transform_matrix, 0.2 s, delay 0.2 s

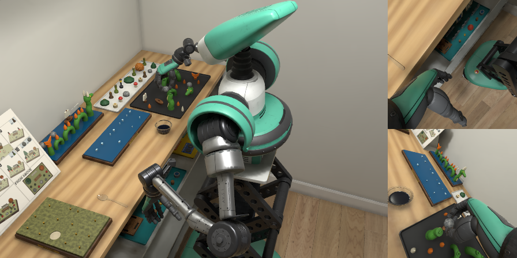R 441 -303 123, 3 0 -100, 87 49 3, 20, tips 15 28 125, 25 63 126, 7 62 125, -10 43 56, -22 42 51. L 180 268 -28, -61 10 -78, -74 26 61, 96, tips 15 12 123, 21 -106 124, 4 -106 125, -13 -107 122, -28 -104 102. Base. Camera -190 1032 1035, 27 -74 -62, -94 -35 1
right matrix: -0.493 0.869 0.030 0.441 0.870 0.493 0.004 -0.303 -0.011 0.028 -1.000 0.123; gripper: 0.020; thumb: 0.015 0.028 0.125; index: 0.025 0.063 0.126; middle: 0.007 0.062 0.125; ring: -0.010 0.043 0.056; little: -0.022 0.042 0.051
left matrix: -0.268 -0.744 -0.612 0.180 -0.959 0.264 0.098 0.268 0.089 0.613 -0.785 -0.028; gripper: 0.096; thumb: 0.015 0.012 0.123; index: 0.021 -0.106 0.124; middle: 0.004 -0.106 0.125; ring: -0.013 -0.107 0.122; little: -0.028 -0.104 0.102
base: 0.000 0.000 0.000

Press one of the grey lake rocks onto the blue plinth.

right matrix: -0.499 0.865 0.051 0.488 0.867 0.499 0.021 -0.211 -0.008 0.055 -0.998 0.093; gripper: 0.005; thumb: 0.018 0.048 0.119; index: 0.023 0.051 0.122; middle: 0.006 0.055 0.122
left matrix: -0.267 -0.744 -0.612 0.181 -0.959 0.265 0.097 0.268 0.090 0.613 -0.785 -0.027
